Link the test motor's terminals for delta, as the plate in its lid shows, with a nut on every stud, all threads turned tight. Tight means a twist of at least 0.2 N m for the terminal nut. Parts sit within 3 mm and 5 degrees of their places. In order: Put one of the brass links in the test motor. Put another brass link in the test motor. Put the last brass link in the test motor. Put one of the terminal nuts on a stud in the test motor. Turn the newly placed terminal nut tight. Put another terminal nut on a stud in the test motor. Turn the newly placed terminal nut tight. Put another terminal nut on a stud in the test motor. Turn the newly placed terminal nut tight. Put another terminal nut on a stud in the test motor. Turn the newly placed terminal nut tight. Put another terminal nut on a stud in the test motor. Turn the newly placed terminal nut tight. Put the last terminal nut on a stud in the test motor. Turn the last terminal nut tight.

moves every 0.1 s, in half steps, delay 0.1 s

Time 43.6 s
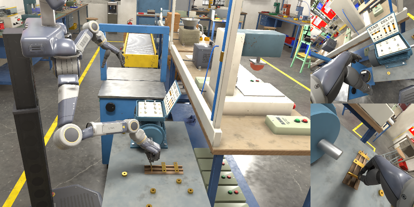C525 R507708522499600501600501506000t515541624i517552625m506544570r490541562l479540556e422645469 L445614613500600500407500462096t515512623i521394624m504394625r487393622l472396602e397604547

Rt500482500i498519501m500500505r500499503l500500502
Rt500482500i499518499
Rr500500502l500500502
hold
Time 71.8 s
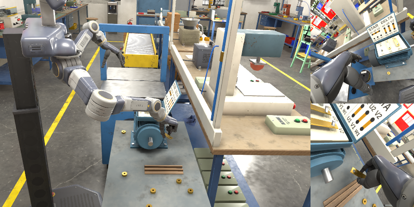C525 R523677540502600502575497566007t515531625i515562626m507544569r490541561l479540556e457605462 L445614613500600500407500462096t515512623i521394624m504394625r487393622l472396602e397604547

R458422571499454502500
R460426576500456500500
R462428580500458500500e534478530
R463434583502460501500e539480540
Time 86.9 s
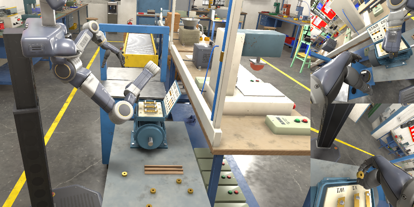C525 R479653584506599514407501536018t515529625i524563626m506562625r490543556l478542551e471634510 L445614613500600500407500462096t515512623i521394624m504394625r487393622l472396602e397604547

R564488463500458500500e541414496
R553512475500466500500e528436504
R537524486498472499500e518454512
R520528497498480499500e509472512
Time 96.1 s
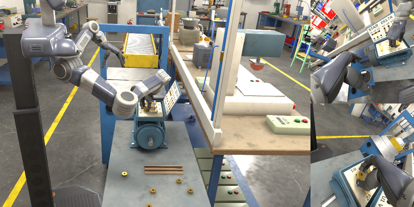C525 R496661575500600499434501576030t515524624i523569625m506569625r490540563l478541557e477615493 L445614613500600500407500462096t515512623i521394624m504394625r487393622l472396602e397604547

R497500501500380500500e530460611
R497498501500404500500t500505500i500496500
R497496501500452500500t500502499i501500500m500501500
Rt501509497i500497499m500498499r500501498l500500499
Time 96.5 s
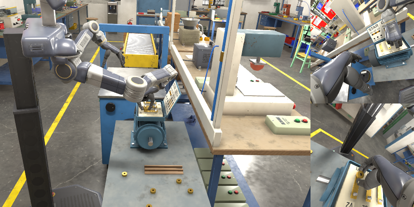C525 R496661576500600500400500502023t515527625i523566625m506565625r490540566l479540560e484608515 L445614613500600500407500462096t515512623i521394624m504394625r487393622l472396602e397604547

R497500498t502516495i499494498m500494498r500500497l500500497
R497500498498500499500t502514496m500495498l501500497
R496500500498522499500t502516495i499494498m500495498r500500497
R496500500499568497500t503518494i499493498r500500497l501501498e490518440
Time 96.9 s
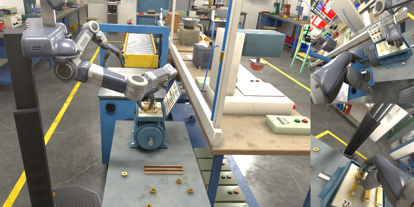C525 R496661576500600500400500496019t514530624i523564625m506563624r490540564l479540557e484607516 L445614613500600500407500462096t515512623i521394624m504394625r487393622l472396602e397604547

R495500497501606498500t503520494i499492498m499494498r500500497l500500498
R495500497500618500500t504521493i499491498r500500497l500500498e466538392
R494498499500620500500t505522493i499491498m499493498r500500497l500500498
R493500501500622500500i499490497m500492497l500501498e450532401
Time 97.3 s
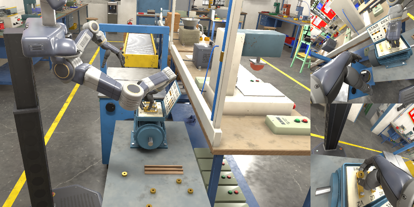C525 R496661575501600499419501559018t513531623i523564625m506563624r490540560l479540555e479613499 L445614613500600500407500462096t515512623i521394624m504394625r487393622l472396602e397604547

R493500501502616501500r500501498l500501498
R492498502502606501500e457512433
R492500502500598500500t505520493i498491497m500493497r500501498l500501498e464516454
R492500502501594498500
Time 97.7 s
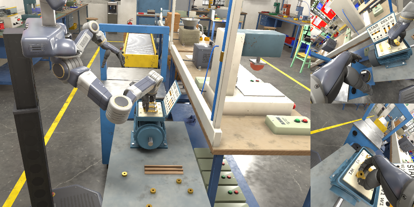C525 R496661575500600499491501600017t513531624i524564625m506563624r491541558l479541552e469618481 L445614613500600500407500462096t515512623i521394624m504394625r487393622l472396602e397604547

R491498504501590498500t505519494m500493498r499501499
R493498505502590501500
R493500505502594501500
R493500505501598498500t506519494r500502499
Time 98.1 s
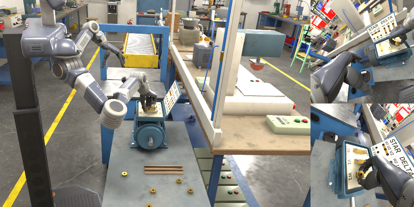C525 R496661575499600499556502583018t513531624i523564625m506563624r490541556l478542551e465622478 L445614613500600500407500462096t515512623i521394624m504394625r487393622l472396602e397604547

R494498506501606498500
R494498506500612500500t504515495i499492498m500494498e528534605
R494498506501580498500t501507498i500497499m500498499r500499500e521518581
R496498507499528497500t499500500i500501500m500501500
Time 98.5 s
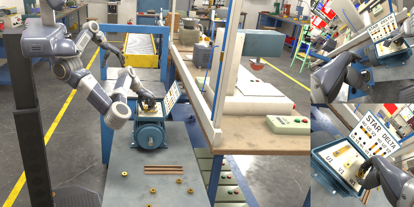C525 R495661575498600500598502520018t514531624i523564625m506563624r490543556l478542551e469630494 L445614613500600500407500462096t515512623i521394624m504394625r487393622l472396602e397604547

R497498505500466500500t500498500i500502500m500502500
R496500503500414500500t501497500i500503500m500503500e480478420
R496498500500396500500i500503500
R496498500502398501500i500501500m500502500e480460425
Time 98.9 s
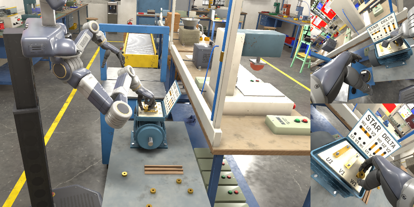C525 R495661576499600499593501536023t513528624i523566625m506566624r490542556l478542551e468629490 L445614613500600500407500462096t515512623i521394624m504394625r487393622l472396602e397604547

R498498503503402499500
R499498502503408499500
R499498502502412501500t501498500r500499502l500499503
R499496502502410501500i500501500m500501500r500499506
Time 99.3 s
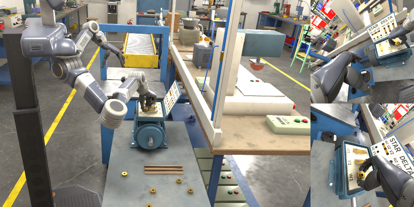C525 R495661575499600499544502590026t513527624i523568625m506568624r490542556l478542551e466620478 L445614613500600500407500462096t515512623i521394624m504394625r487393622l472396602e397604547

R499498502503408499500t501498501m500501501r500499505l501497504
R499498502503406499500i500502501l501499505
R497498501500396500500r500500502
R496498503500386500500r500500502l500500503e553474587
